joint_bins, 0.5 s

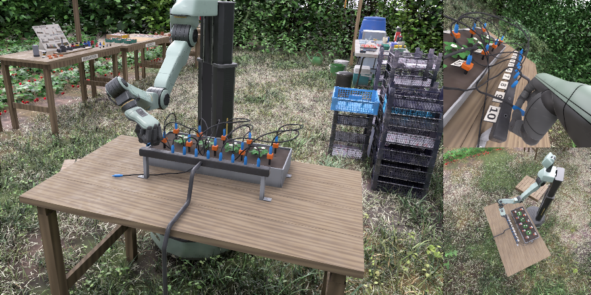R joints -38 45 72 41 -105 -66, 496 499 916, -3 4 -100, -49 87 5, 0, tips 23 42 128, 25 65 130, 8 54 76, -14 51 67. Torso joints 564. Base. Camera 1044 1854 1507, -51 -77 -38, -84 54 3

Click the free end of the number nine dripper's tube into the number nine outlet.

124 142 92 127 135 103 0 128 128 128 128 128 128 128 128 128 128 128 128 128 128 128 128
